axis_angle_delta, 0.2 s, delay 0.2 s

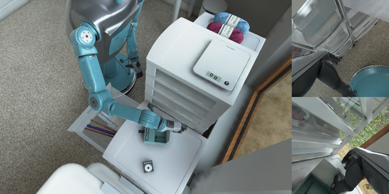R 739 -298 696, 16 9 -98, 86 48 18, 28, tips 16 17 106, 16 76 107, 6 44 74. L 265 -6 477, -46 0 -89, -89 0 46, 96, tips 15 12 123, 21 -106 124, 4 -106 125. Camera 760 -630 1627, -23 39 -89, 83 56 3

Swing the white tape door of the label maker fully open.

right position: 0.8 0.4 0.0; rotation: -0.61 -0.75 -0.23 0.1; gripper: 2.8; thumb: -0.1 0.0 0.0; index: 0.0 0.0 0.0; middle: 0.0 0.0 0.0
